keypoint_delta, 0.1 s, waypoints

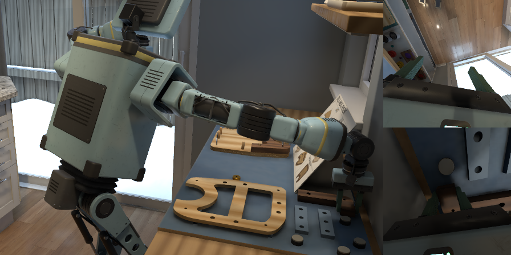R 514 605 1062, 4 100 -1, -97 4 23, 41. L -226 382 1930, 0 100 0, -72 -1 69, 110. Base. Camera 638, 2 33 94, 100 -5 0

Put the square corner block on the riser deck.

R499463500493499502511499498 L500500500502501499502499499 B500500500
